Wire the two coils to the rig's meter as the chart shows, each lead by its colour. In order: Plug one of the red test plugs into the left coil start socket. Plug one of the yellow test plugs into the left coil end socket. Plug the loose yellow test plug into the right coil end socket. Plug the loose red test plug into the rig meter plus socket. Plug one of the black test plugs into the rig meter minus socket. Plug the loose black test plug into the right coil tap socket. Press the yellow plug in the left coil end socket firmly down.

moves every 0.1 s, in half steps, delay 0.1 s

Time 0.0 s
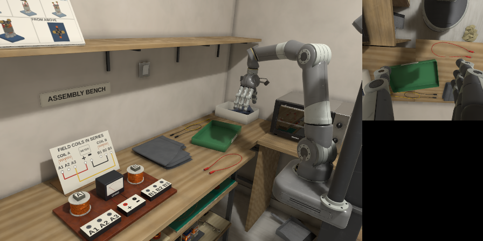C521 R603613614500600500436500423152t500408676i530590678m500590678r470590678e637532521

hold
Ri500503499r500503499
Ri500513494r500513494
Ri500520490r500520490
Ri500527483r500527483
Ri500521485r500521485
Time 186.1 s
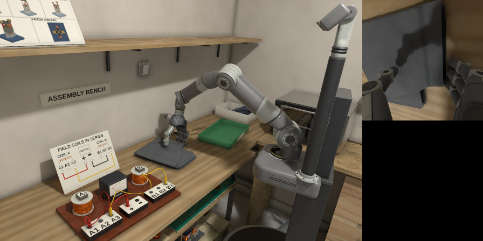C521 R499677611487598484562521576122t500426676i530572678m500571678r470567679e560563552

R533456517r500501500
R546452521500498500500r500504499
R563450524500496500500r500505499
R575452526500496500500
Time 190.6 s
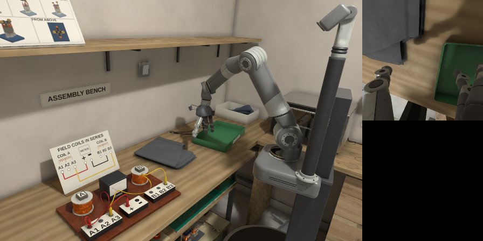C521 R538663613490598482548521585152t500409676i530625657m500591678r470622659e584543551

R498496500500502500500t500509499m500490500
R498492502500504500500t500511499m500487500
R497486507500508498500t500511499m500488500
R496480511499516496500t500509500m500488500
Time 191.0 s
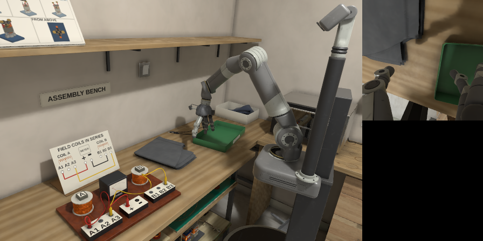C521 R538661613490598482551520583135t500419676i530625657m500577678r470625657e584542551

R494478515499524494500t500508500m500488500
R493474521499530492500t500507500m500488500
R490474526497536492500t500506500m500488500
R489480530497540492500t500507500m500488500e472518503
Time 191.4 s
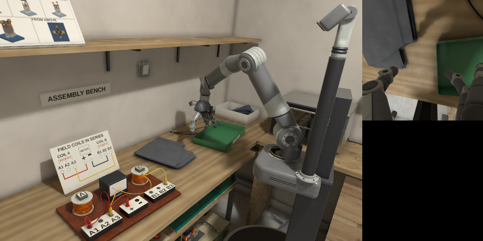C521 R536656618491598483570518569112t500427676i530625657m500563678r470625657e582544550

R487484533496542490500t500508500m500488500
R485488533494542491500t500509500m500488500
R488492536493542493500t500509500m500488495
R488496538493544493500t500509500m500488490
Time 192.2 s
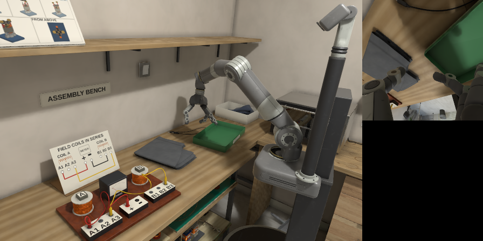C521 R530652634491597479599511509061t500447676i530625657m500532661r470625657e568557559

R488504536493542497500t500512489m500489500
R488506536495542497500t500511484m500494499
R488506536495542497500t500512487m500495499
R488506536497544496500t500509492m500498500
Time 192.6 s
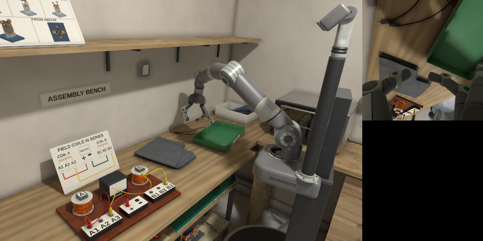C521 R527653642487597478597508475036t500463661i530625657m500522660r470625657e564564565

R488508536499544496500t500507497
R485508533497544496500t500506500
R485508535498544498500t500505501
R488510536500542498500t500507501
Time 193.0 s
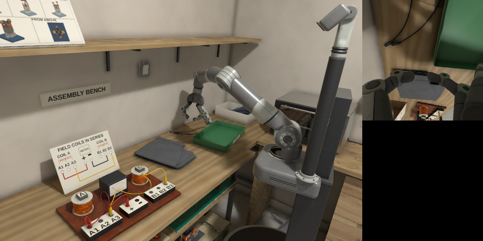C521 R524655650483597481582504444026t500471658i530625657m500521660r470625657e561570569

R487510534497542496500
R485510533497544496500t500501499m500498499
R487512533498544498500t500502498i500497503m500493497r500496504
R487512533498542498500t500500499i500499500m500498499r500499500
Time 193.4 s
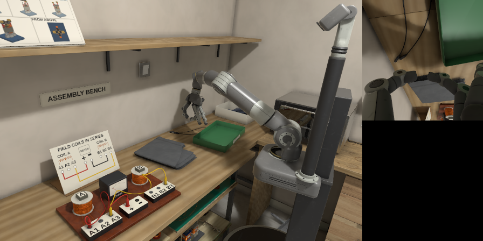C521 R521658658480597486559500419020t500475657i530624658m500519659r470624658e558578573

R487514533498542498500t500503499i500498502m500495498r500497503e484540515
R485518533498544498500t500501501i500502498m500504502r500502498
R484518529496544499500r500502498
R487518531496544501500
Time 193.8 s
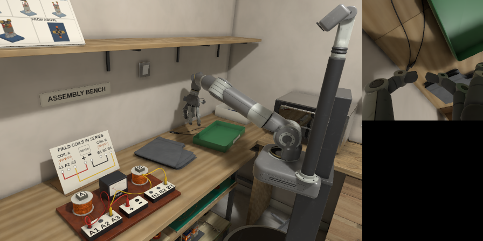C521 R518661665478597490529496404019t500477658i530623659m500519660r470622660e555586576

R489524530496542501500i500503497r500504496
R488526526498538500500r500505496
R486530525498532500500
R485534523498526500500
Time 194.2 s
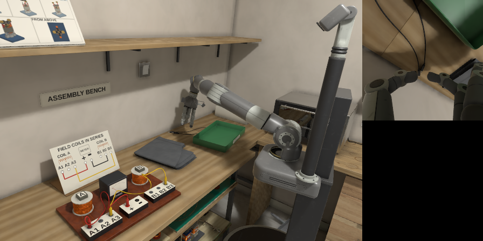C521 R515667671476597494499493400020t500477658i530622659m500521660r470624658e554594580

R489534520498520500500r500501499
R492530513500512500500
R493522509
R495516507500502502500
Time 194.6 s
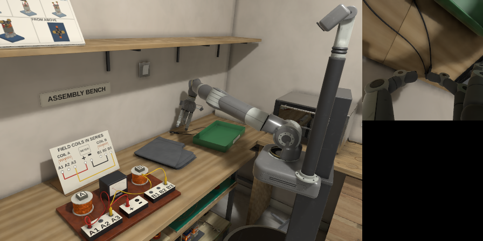C521 R513674675476597495489492401020t500477658i530622659m500521660r470625657e553600582

R496510503
hold
hold
hold
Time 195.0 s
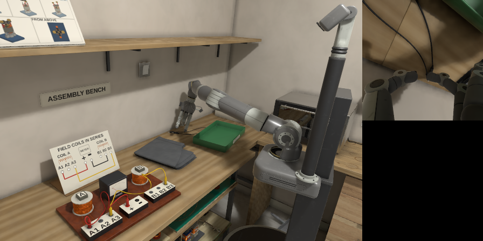C521 R512675675475597495488492401020t500477658i530622659m500521660r470625657e553600583

hold
R502510500
R504522499
R504536497
R503546495
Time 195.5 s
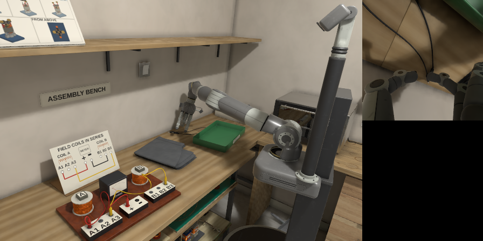C521 R513678675475597495488492401020t500477658i530622659m500521660r470625657e553602583

R504544497
R502536500
R502524500
R502514500
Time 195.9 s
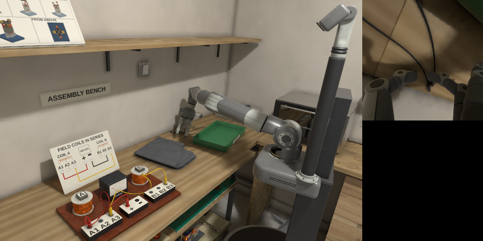C521 R513687674475597495488492401020t500477658i530622659m500521660r470625657e552605583

R501506506
R502502514
R504500524
R503500532
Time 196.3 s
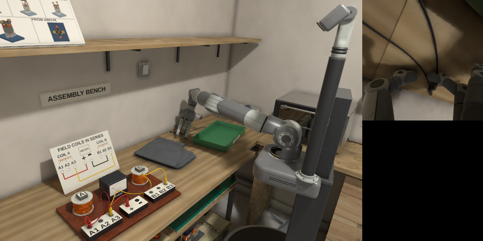C521 R513689676475597495489492401020t500477658i530622659m500521660r470625657e553607586

R506500536
R505500534
R505500530
R502498524
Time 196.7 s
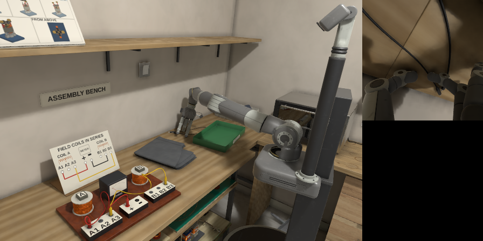C521 R514689684475597495489492401020t500477658i530622659m500521660r470625657e559610594

hold
R499494496
R497484482
R496472476e479482469
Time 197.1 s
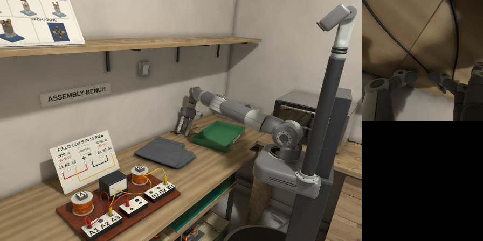C521 R515688685475597495488492401020t500477658i530622659m500521660r470625657e559609593

R493466471500498500500
R488468465500498502500
R481476460499498504500
R476482455499496508500
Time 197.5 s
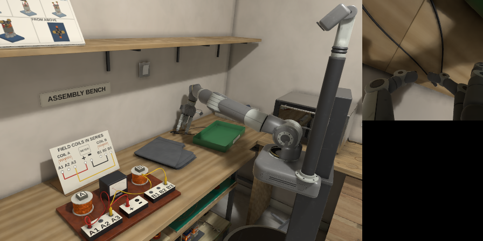C521 R512681678473596495489492401020t500477658i530622659m500521660r470625657e554604585

R474486456499496508500
R474486456497498509500
R478490465497498507500
R486494478499498504500
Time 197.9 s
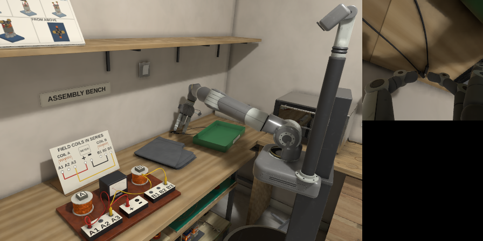C521 R507678669467594494492491401020t500477658i530622659m500521660r470625657e550598577

R492496489
hold
hold
hold
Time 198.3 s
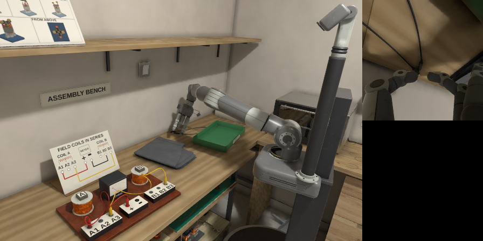C521 R505677666466594493493490401020t500477658i530622659m500521660r470625657e550597576

R500508500500502500500
R496520501500504500500
R494532501500504500500
R494538501500506500500
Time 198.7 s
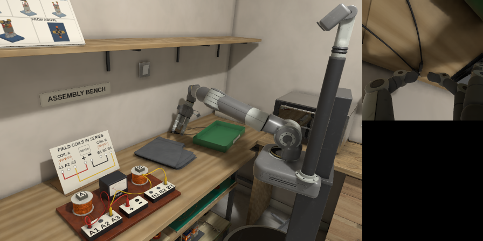C521 R505680667466594494491490401020t500477658i530622659m500521660r470625657e549600576

R496536499
R498530498
R500524500
R500520500
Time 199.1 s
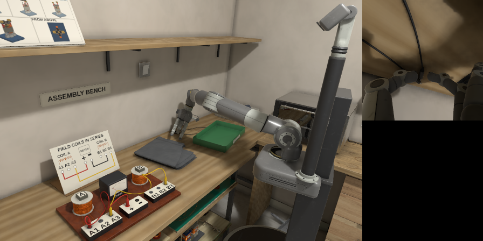C521 R504688667465594495489490401020t500477658i530622659m500521660r470625657e548603576

R500512500
R500510500
hold
R502510498t500499502
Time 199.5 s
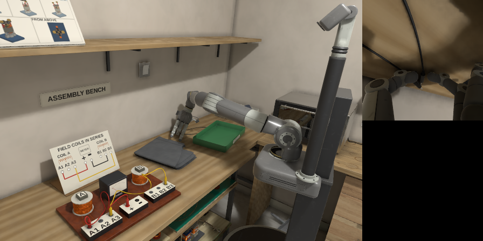C521 R504689667465594495489491401019t500478656i530622659m500521660r470625657e548604576

hold
hold
Rt500498503
R500510498t500502502i500503498m500495499
R500510498498502500500t500503502m500495500
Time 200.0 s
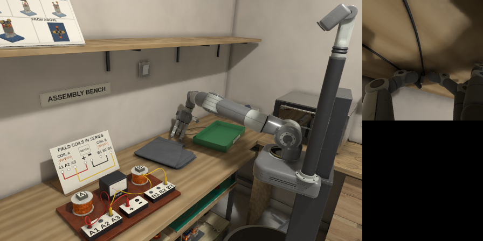C521 R504689667465594496489491401019t500478657i530622659m500521660r470625657e548604576

Rt500503501m500495500
Rt500503501m500495500
Rm500495500
Rt500503501m500500499
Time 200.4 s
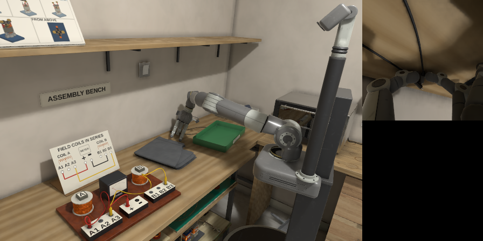C521 R504689667465594496488492401009t500481657i530624657m500514660r470625657e548604575

Rt500503501m500502500
Rt500503501m500502500
Rt500503501
Rt500498501
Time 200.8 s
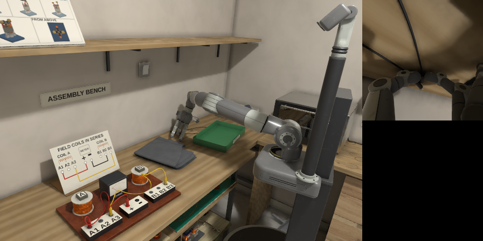C521 R504689667465594496488491401007t500484656i530625657m500515660r470625657e548604576

Rt500501500i500498502m500495498r500498502
R497502496i500495504r500496503e498508500
R497494496i500494505
R497482496i500495504m500496498r500497503
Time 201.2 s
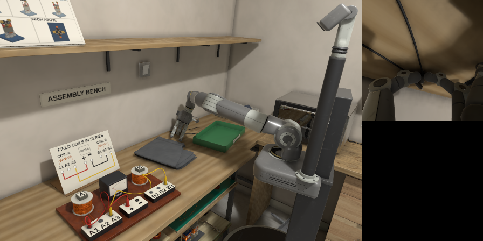C521 R504689667465594495488491401005t500484656i530621660m500513659r470622660e548604575

R500470498t500502499i500496503m500495498r500496503
R502464500t500503499i500495504m500495498r500493505
R500466500t500504498i500493505m500494497r500493505
R500474500t500505498i500493505m500493497r500492505
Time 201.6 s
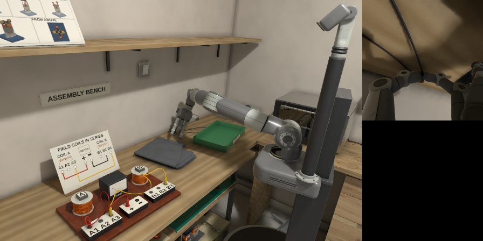C521 R504683666465594495488491401005t500484657i530616664m500512659r470616664e548600575

R500484500i500492505m500492496r500492505
R500494500t500506498i500492505m500491496r500492505
Rt500506497i500492505m500490495r500494504
R500500500t500507496i500492504m500489494r500493504
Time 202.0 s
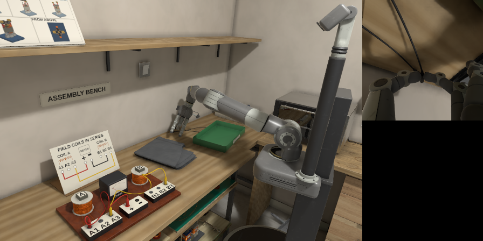C521 R504680666465594495488491401004t500484658i530606670m500512660r470607670e549599575

Rt500508496i500492504r500492504
Ri500494503r500492504
R502492498
R505484495500498500500i500497502r500496502
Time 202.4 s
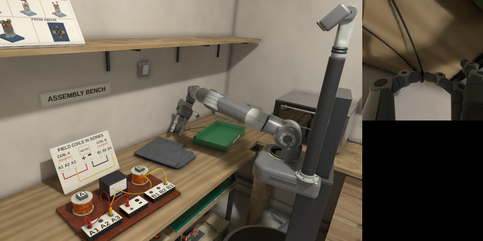C521 R504679666465594495488490401004t500485658i530598675m500512660r470598675e549599574

R510470488500494500500
R515458481500490500500
R523446470500482500500t500508495i500499500m500487493
R530440459500472500500t500510494m500485491
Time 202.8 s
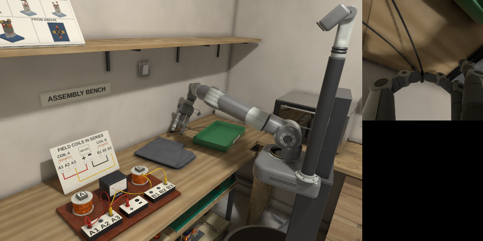C521 R507672663465594493495491401004t500485658i530595676m500512660r470595676e550591571

R535442444500462498500t500511493m500483490
R537446429500454498500t500512493m500482489
R537456417500446498500t500513492i500501499m500481488r500501500e520436460
R533466407500442498500i500503499m500480488r500502499
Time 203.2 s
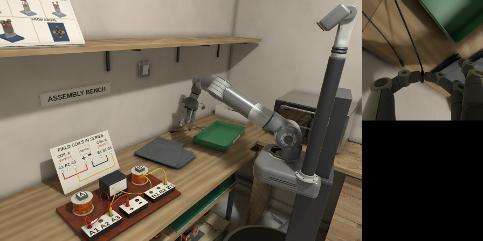C521 R514660649469594484525492403004t500485658i530595676m500512660r470595676e554576563

R526476400500442498500m500479487r500503499
R517480396500442498500t500514491
R509482393499442496500m500478486
R503480392500442498500
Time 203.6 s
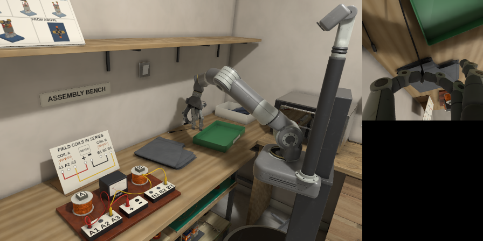C521 R520654627478594474564493423004t500485658i530598675m500512660r470598675e560563551

R498474391500444498500t500515490i500499500m500477485r500498501
R494468390498446498500
R494462391498446498500t500516489i500498501m500476484r500497501
R499456393498446500500
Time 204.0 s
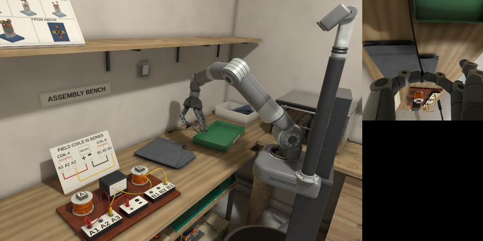C521 R520648603491594468589493456004t500485659i530597675m500512660r470597675e568552539

R507448395498448500500
R514442398498448500500
R521438403498448498500
R525434407498448498500
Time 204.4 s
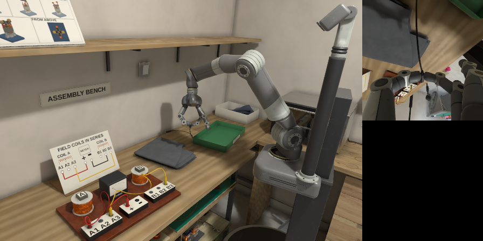C521 R522636580503594466600494494004t500485659i530596676m500512660r470595676e582541530

R530432408496448499500
R536430411496448499500
R538428413498448498500
R538428411498448498500
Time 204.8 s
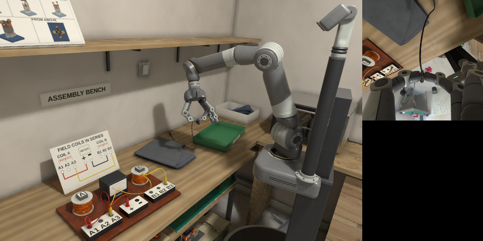C521 R529621560516594469594495533004t500485659i530596676m500512660r470595676e600533528

R538430411496448499500
R538432411496448499500
R536432409498450500500
R533434405500450502500
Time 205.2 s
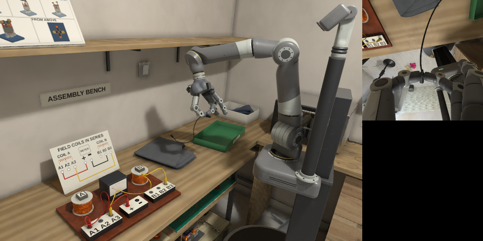C521 R538606540527594477574496567004t500485659i530596676m500512660r470595676e616529530

R526440400503452506500
R517446396506454511500
R507454393509456519500t500516490i500498501m500478486r500499501
R496462391508458525500t500513492m500481489r500498501
